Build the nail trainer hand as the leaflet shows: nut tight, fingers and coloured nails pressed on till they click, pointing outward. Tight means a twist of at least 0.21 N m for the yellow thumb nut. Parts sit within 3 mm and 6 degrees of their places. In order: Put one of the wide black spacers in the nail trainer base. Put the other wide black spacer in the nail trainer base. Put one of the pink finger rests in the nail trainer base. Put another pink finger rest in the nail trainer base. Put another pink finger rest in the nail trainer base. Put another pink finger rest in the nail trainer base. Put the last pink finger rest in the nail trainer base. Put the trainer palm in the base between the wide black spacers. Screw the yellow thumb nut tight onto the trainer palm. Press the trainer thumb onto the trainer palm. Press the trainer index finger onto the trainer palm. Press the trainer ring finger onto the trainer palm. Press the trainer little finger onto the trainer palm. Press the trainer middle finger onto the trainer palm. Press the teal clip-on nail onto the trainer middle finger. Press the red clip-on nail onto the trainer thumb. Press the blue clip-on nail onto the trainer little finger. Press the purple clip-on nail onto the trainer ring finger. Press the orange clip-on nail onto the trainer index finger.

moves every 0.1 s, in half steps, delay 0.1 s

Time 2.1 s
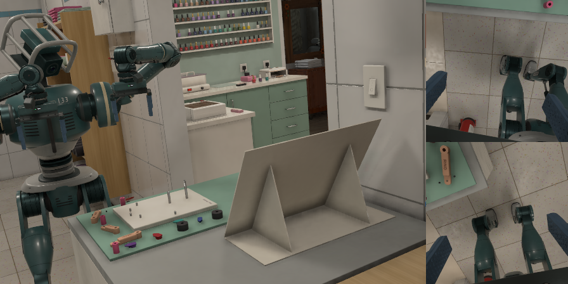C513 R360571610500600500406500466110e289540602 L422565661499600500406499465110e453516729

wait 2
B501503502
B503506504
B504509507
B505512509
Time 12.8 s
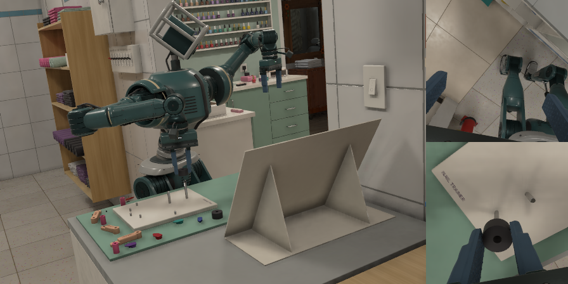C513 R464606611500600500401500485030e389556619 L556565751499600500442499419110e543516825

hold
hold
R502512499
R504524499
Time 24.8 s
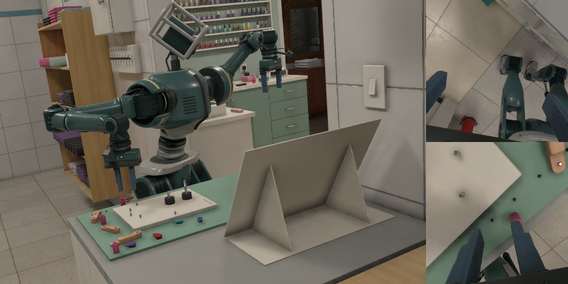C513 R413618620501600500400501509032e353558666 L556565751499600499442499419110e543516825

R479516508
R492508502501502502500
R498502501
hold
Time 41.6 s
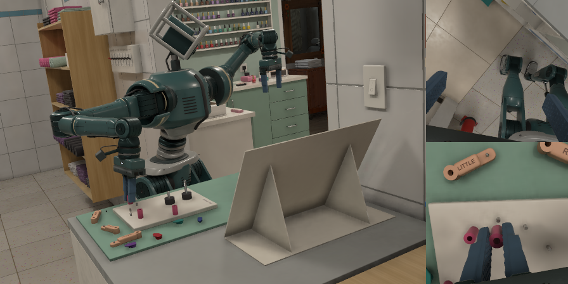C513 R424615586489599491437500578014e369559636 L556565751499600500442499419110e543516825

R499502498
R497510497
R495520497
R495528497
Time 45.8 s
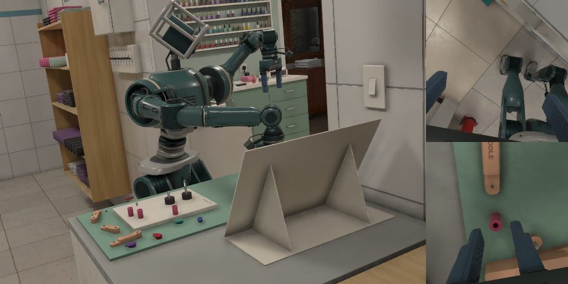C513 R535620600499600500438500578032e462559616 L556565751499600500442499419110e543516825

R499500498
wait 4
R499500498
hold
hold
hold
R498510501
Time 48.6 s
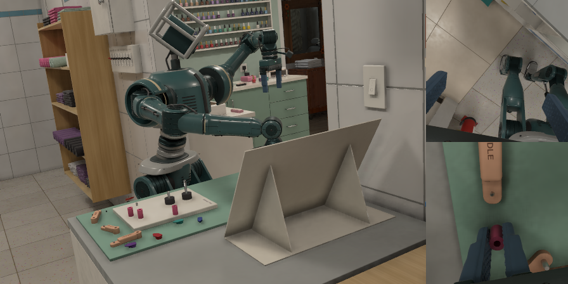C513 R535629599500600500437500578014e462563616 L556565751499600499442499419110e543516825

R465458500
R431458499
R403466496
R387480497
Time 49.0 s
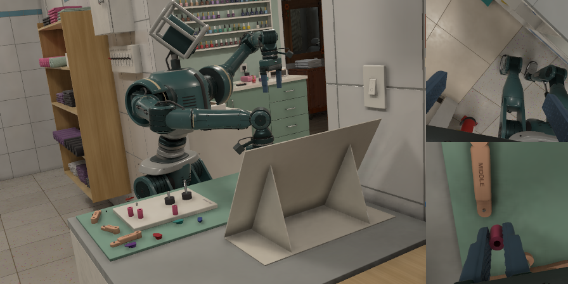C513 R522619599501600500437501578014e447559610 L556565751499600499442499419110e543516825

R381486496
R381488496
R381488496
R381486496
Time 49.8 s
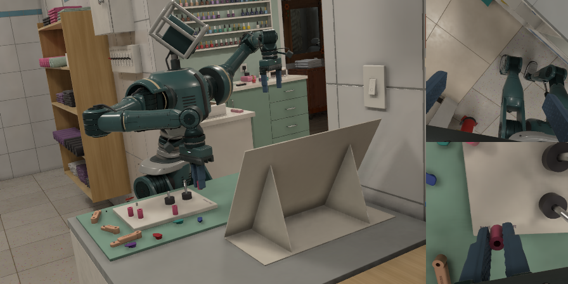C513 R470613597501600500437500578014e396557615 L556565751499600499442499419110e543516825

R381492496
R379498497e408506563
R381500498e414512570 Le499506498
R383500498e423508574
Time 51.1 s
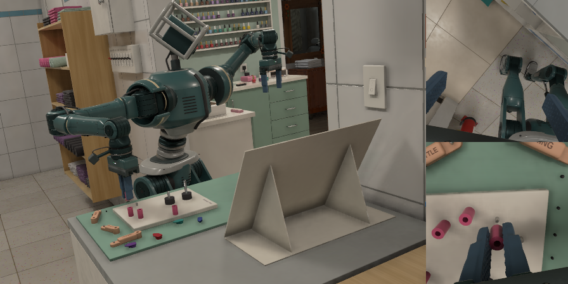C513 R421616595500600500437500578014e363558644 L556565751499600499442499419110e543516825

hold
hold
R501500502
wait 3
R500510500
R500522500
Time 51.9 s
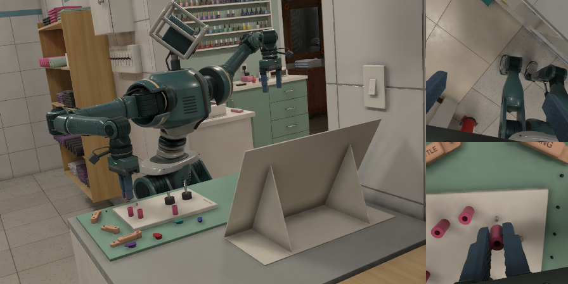C513 R421616595500600500437500578014e363558644 L556565751499600499442499419110e543516825

R499530498
R499530498
R500524500
R500518500
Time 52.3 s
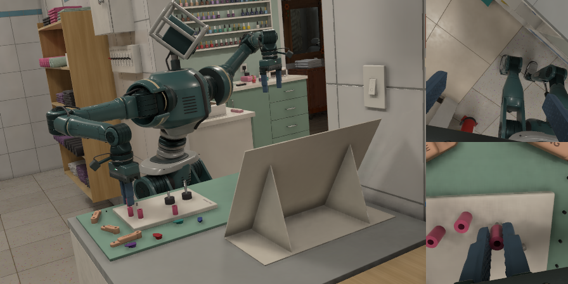C513 R421622595500600500437500578014e363558643 L556565751499600499442499419110e543516825

R502516499
R500514500
R500508500
hold
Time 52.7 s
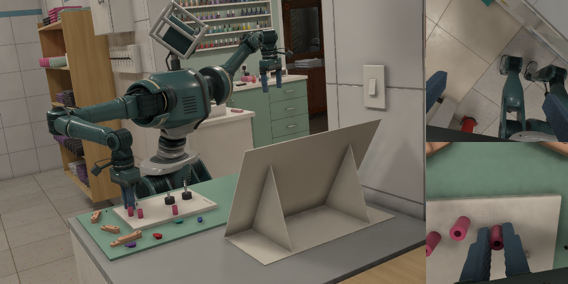C513 R421625595500600500437500578014e364558643 L556565751499600499442499419110e543516825

hold
R500500500500500500511
hold
hold
hold
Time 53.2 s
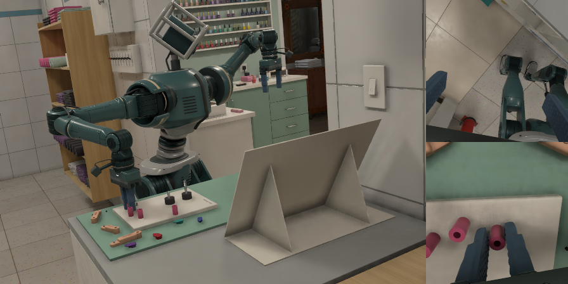C513 R421625595500600500437500578025e364558643 L556565751499600499442499419110e543516825

R500492500
R500476500
R501454502e497506505
R503434503e499508502
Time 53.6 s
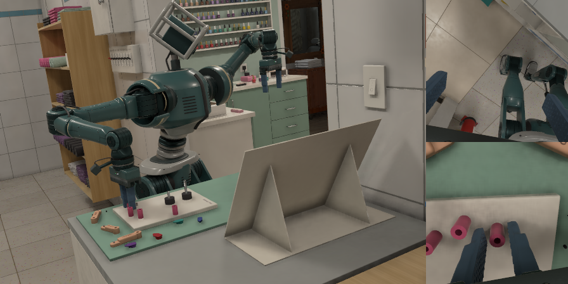C513 R421622595500600500437500578025e363558643 L556565751499600499442499419110e543516825

R524436518e503502495
R561458545e513498480
R589482564e527500463
R599498572e538498450
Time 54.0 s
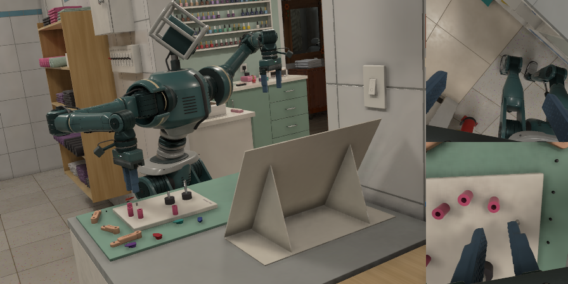C513 R430610602500600500437500578025e366558640 L556565751499600500442499419110e543516825

R602506573500500500500e548494443
R602508575e561496435
R602506575500500500506
R602506575
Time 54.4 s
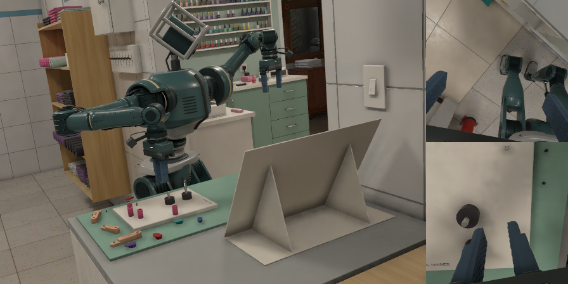C513 R452611618500600500437500578025e379557625 L556565751499600500442499419110e543516825

R602506575
R602508573501500498500
R602508573e630494446
R604506574e641494456
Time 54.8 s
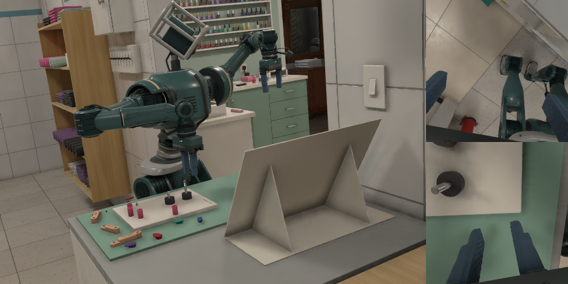C513 R473613635499600500437500578031e406557611 L556565751500600500441499419110e543516825

R604506574e646498471
R602508575e646502486
R600506574499500498500e640500504
R602506575e640502517
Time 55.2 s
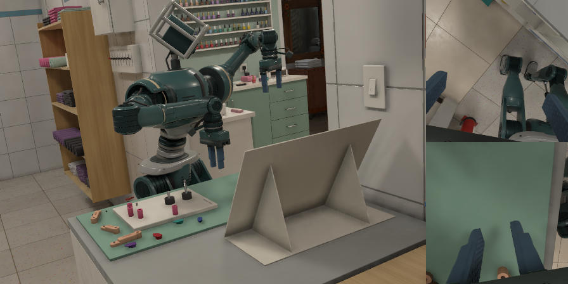C513 R493614649499600500437499578031e430556608 L556565751499600500442499419110e543516825

R602506575e633502531
R602506575
R599508572
R596512568
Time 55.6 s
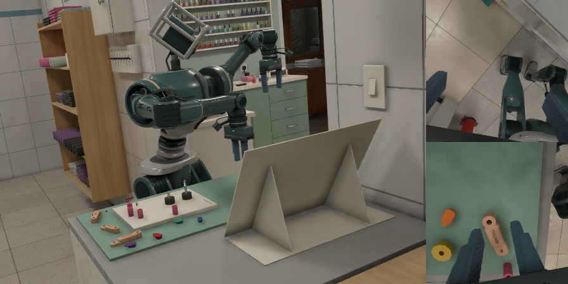C513 R517616668499600500437500578031e466557618 L556565751500600500442499419110e543516825

R578516555
R549520534
R525516516
R509508504
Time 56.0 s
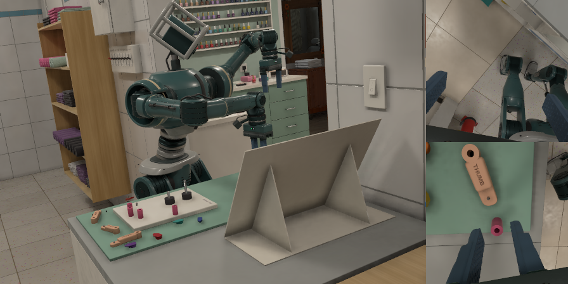C513 R531620679499600500437500578031e478560626 L556565751499600500442499419110e543516825

hold
hold
hold
hold
R499516498
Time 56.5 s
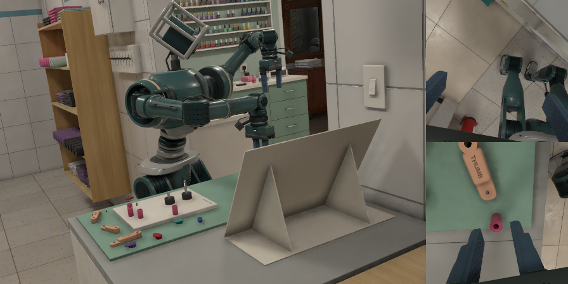C513 R532620679500600500437500578031e478560626 L556565751499600499442499419110e543516825

R499534498
R499542498
R500538500
R500522500
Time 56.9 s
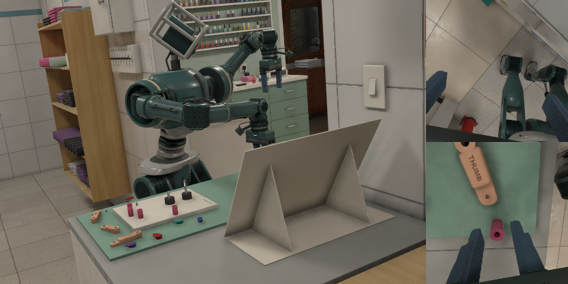C513 R532626679500600500437500578031e478563626 L556565751499600499442499419110e543516825

hold
hold
R500500500500500500468
hold
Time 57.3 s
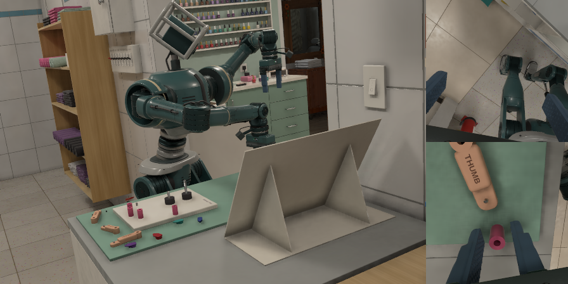C513 R532629679500600500437500578031e478564627 L556565751499600499442499419110e543516825

hold
hold
hold
hold
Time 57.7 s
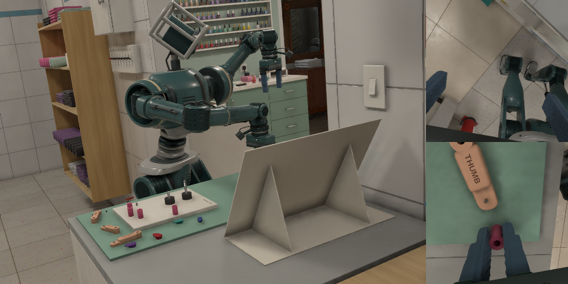C513 R532629679500600500437500578014e478564627 L556565751499600499442499419110e543516825

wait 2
R498484501
R493468496
R469458480
R442458462
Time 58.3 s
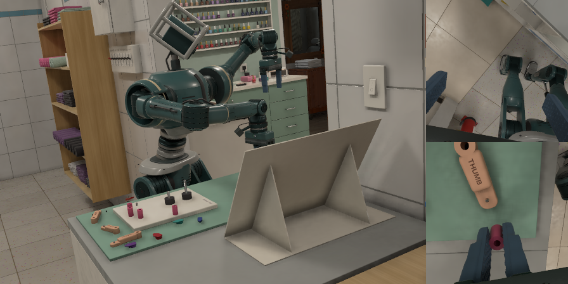C513 R529623677500600500437500578014e475561624 L556565751499600499442499419110e543516825

R418470444
R405484435
R398490433e386488451
R398492433e378486460
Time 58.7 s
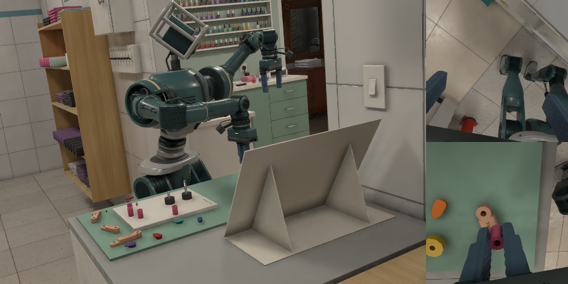C513 R509618664501600500437501578014e454558612 L556565751499600499441499419110e543516825

R399494435
R398494433
R398492433
R396494434
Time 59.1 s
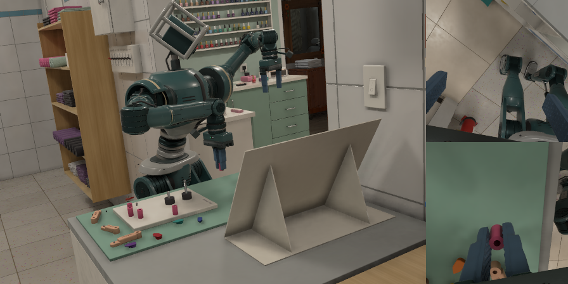C513 R488616649501600500437500578014e424557608 L556565751499600499442499419110e543516825

R398494433
R398494433
R398492433
R399492435
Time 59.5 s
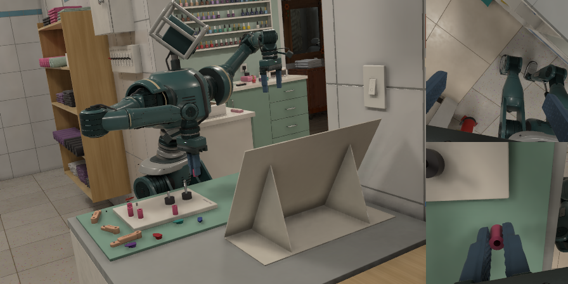C513 R468615636501600500437500578014e399557614 L556565751499600499442499419110e543516825

R399494435
R399494435501500502500e404508581
R398494433e419512581 Le499506498
R400494435e436510576 Le498494501
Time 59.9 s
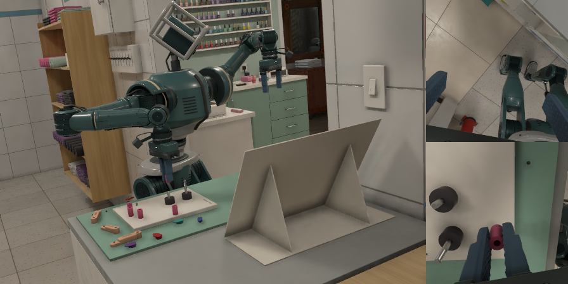C513 R447614622501600500437500578014e374557631 L556565751499600499442499419110e543517825

R403498438e449502569
R414504445e465500553
R439512461e479502535
R466516476
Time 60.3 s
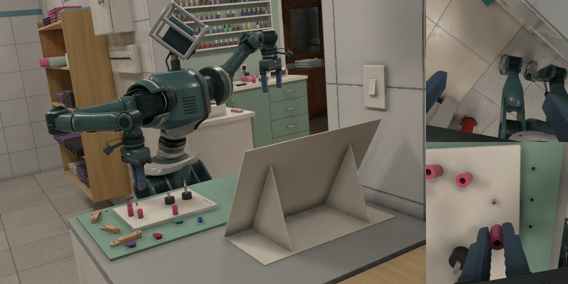C513 R426614608501600500437500578014e361559647 L556565751499600499441499419110e543516825

R486512487
hold
hold
hold
R501510502
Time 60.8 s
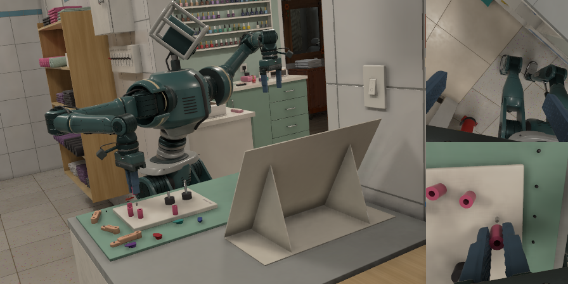C513 R424616607500600500437500578014e361559648 L556565751499600499441499419110e543516825

R501522502
R502528499
R501530498
R500526500
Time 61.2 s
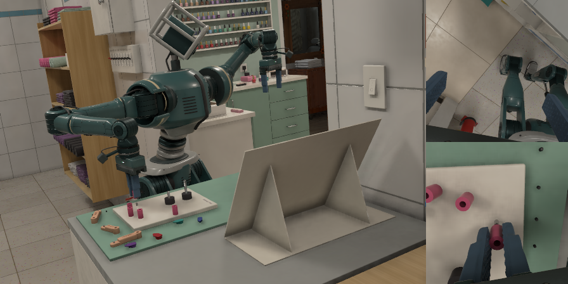C513 R424620607500600500437500578014e361558647 L556565751499600499441499419110e543516825

R500518500
R500514500498500501500
R500514500
hold
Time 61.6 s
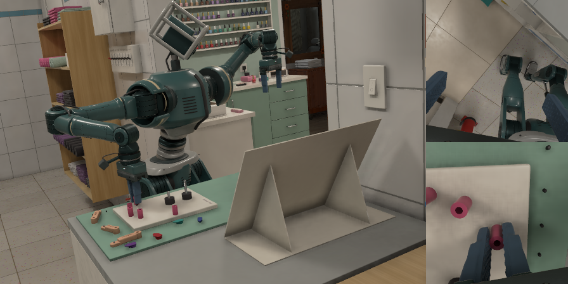C513 R424624607500600499437500578014e361558647 L556565751499600499441499419110e543516825

hold
hold
R500500500500500500511
hold
hold
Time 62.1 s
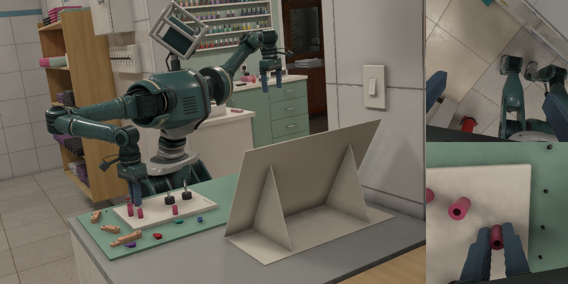C513 R424625607500600499437501578020e361558647 L556565751499600499441499419110e543516825

hold
R500492500
R500478500
R500458500e499510504
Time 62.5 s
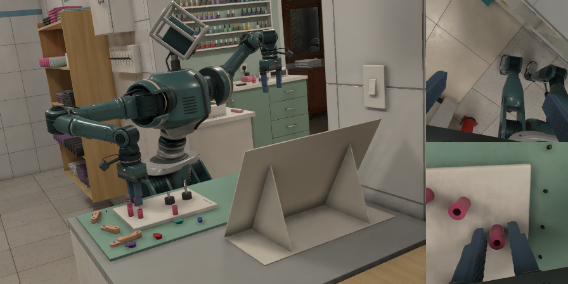C513 R424624607500600499437501578025e361557647 L556565751499600499442499419110e543516825

R502438501500502500500
R526438503500510500500
R568456504502524499500
R601478503502536499500
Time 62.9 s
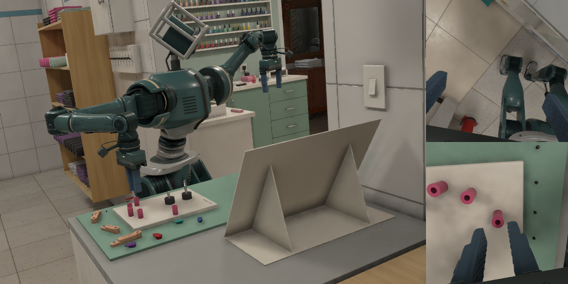C513 R428612607500600499442501581025e364558642 L556565751499600499441499419110e543516825

R615496503501542502500
R620504506500544500500
R620506506499544498500
R622506505499544498540
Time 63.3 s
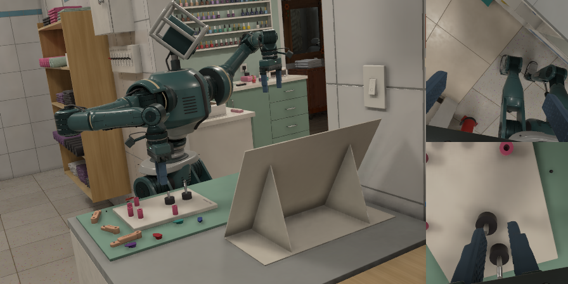C513 R454611608500600500470500595025e383557623 L556565751499600500442499419110e543516825

R620506506500544500540
R620506506499544498540e612494448 Le500500500
R620506506499544498540
R620504506499544498533
